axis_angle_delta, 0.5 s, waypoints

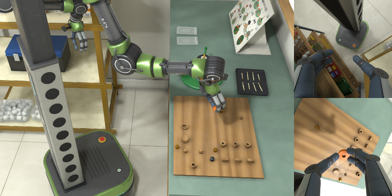R 460 -540 1014, 23 -25 -94, 4 -96 26, 18, tips 0 -18 145, 12 17 146, -12 17 146. L 116 189 961, -9 -39 -92, -24 90 -36, 49, tips 0 34 146, 12 -32 146, -12 -33 147. Base. Camera -291 -1390 2118, 33 64 -69, 89 -46 -1

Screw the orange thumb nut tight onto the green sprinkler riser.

right position: 2.8 5.6 0.4; rotation: -0.41 0.01 0.91 47.0; gripper: 0.3; thumb: 0.0 1.0 -0.3; index: 0.0 -0.8 -0.2; middle: 0.0 -0.8 -0.2
left position: 0.0 -0.1 0.0; rotation: 0.16 -0.86 -0.49 0.3; gripper: 5.0; thumb: 0.0 0.0 0.0; index: 0.0 0.0 0.0; middle: 0.0 -0.1 0.0
base: 0.0 0.0 0.0
